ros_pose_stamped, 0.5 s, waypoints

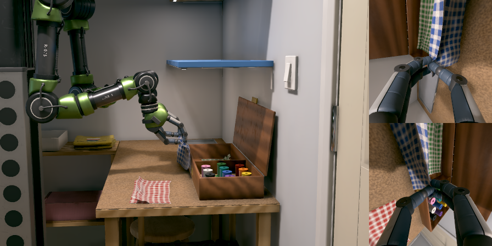R 481 -197 126, 74 0 -67, 67 0 74, 0, tips 0 -1 145, 12 8 146, -12 11 145. L 481 -12 125, 74 0 -67, -67 0 -74, 0, tips 0 6 146, 12 -6 147, -12 -4 147. Base. Camera 364 -1769 410, 8 99 -14, 100 -8 -1
right_pose: {position: {x: 0.4806, y: -0.1970, z: 0.1256}, orientation: {x: 0.647, y: 0.646, z: 0.284, w: 0.288}}
right_gripper: {position: 0.0000}
right_thumb: {thumb_x: 0.0000, thumb_y: -0.0010, thumb_z: 0.1450}
right_index: {index_x: 0.0115, index_y: 0.0082, index_z: 0.1463}
right_middle: {middle_x: -0.0115, middle_y: 0.0106, middle_z: 0.1454}
left_pose: {position: {x: 0.4811, y: -0.0116, z: 0.1248}, orientation: {x: -0.645, y: 0.647, z: -0.288, w: 0.288}}
left_gripper: {position: 0.0000}
left_thumb: {thumb_x: 0.0000, thumb_y: 0.0057, thumb_z: 0.1463}
left_index: {index_x: 0.0115, index_y: -0.0056, index_z: 0.1473}
left_middle: {middle_x: -0.0115, middle_y: -0.0044, middle_z: 0.1467}
base: {forward: 0.0000, left: 0.0000, turn_left: 0.000}

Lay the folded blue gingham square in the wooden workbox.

right_pose: {position: {x: 0.5828, y: -0.1965, z: 0.0822}, orientation: {x: 0.669, y: 0.670, z: 0.230, w: 0.226}}
right_gripper: {position: 0.0002}
right_thumb: {thumb_x: 0.0000, thumb_y: 0.0237, thumb_z: 0.1284}
right_index: {index_x: 0.0115, index_y: -0.0129, index_z: 0.1361}
right_middle: {middle_x: -0.0115, middle_y: -0.0067, middle_z: 0.1373}
left_pose: {position: {x: 0.5830, y: -0.0109, z: 0.0812}, orientation: {x: -0.668, y: 0.669, z: -0.231, w: 0.229}}
left_thumb: {thumb_x: 0.0000, thumb_y: -0.0227, thumb_z: 0.1286}
left_index: {index_x: 0.0115, index_y: 0.0161, index_z: 0.1357}
left_middle: {middle_x: -0.0115, middle_y: 0.0168, middle_z: 0.1359}
base: {forward: 0.0000, left: 0.0002, turn_left: 0.000}
